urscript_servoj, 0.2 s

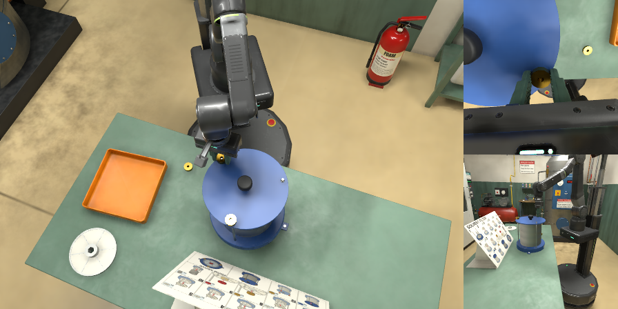R joints 5 21 98 0 61 -155, 449 -101 244, 0 0 -100, -51 -86 0, 27. Torso joints 466. Base. Camera 917 -111 1170, -45 4 -89, 20 98 -6
servoj([0.0920, 0.3622, 1.7167, -0.0003, 1.0630, -2.7006])
rq_move(193)
set_torso([0.466])
set_base([0.000, 0.000, 0.0000])

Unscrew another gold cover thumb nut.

servoj([0.0922, 0.3627, 1.7142, -0.0006, 1.0653, -2.8970])
rq_move(160)
